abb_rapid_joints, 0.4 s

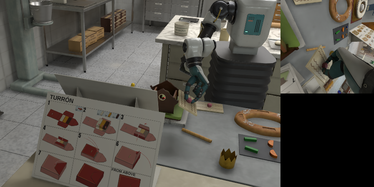R joints 27 23 109 35 -101 -96, 541 -344 171, 60 -40 -69, 3 88 -48, 7, tips 16 30 124, 16 60 125, 6 45 63, -10 42 56, -22 42 51. Torso joints 429. Base. Camera 1606 -490 730, -89 -5 -46, -9 100 5
MoveAbsJ [26.7,23.2,109.4,35.3,-101.3,-95.9], vmax, fine, tool0;
g_MoveTo 7.5;
Set_thumb [15.6,30.0,123.9];
Set_index [15.6,60.3,124.7];
Set_middle [6.5,44.7,62.6];
Set_ring [-10.4,42.0,56.0];
Set_little [-22.1,42.0,50.7];
Set_torso [429.4];
Set_base [0.0,0.0,0.0];

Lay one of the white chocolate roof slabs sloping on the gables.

MoveAbsJ [27.1,23.5,107.9,35.8,-100.7,-96.8], vmax, fine, tool0;
g_MoveTo 0.0;
Set_thumb [17.3,48.5,118.1];
Set_index [18.6,43.0,117.8];
Set_middle [6.4,44.7,63.0];
Set_ring [-10.6,42.0,56.0];
Set_little [-21.5,41.3,51.1];
Set_base [-37.2,57.4,-9.8];
